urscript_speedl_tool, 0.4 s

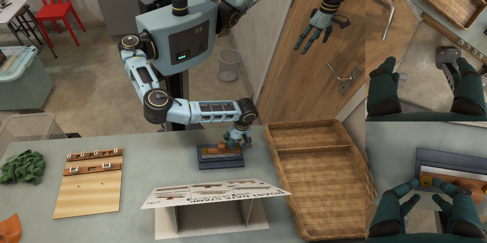R 195 785 470, 0 100 0, -98 0 -20, 26, tips 19 -21 132, 19 21 131, -19 21 131, -19 -21 131. L 507 516 778, 0 100 0, -84 0 -55, 112, tips 19 66 131, 19 -66 131, -19 -66 131, -19 66 131. Base. Camera 863, -4 80 60, 100 5 0

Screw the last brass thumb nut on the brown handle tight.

speedl(in_tool([0.001, -0.007, -0.001, -0.01, 0.00, 0.42]), a=5) # right
rq_move(239) # right
set_thumb([0.000, 0.007, 0.000]) # right
set_index([0.000, -0.011, -0.001]) # right
set_middle([0.000, -0.013, 0.000]) # right
set_ring([0.000, 0.012, 0.000]) # right
speedl(in_tool([0.000, 0.000, 0.000, 0.00, 0.00, 0.00]), a=5) # left
rq_move(0) # left
set_thumb([0.000, 0.000, 0.000]) # left
set_index([0.000, 0.000, 0.000]) # left
set_middle([0.000, 0.000, 0.000]) # left
set_ring([0.000, 0.000, 0.000]) # left
set_base([0.000, 0.000, 0.000])
